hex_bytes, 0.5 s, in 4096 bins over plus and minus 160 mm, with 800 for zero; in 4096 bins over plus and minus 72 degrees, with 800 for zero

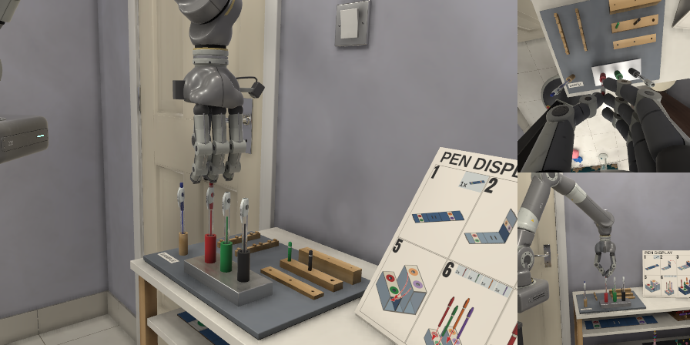R -80 148 798, 1 100 0, 45 -1 -89, 0, tips 0 -12 176, 30 8 178, 0 9 179, -30 8 178. Base. Camera 1118, 0 19 98, 100 -3 0

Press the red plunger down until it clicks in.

8027F6875800800800FFF8008237F18007F87F48007E17ED8007F87F4800800800
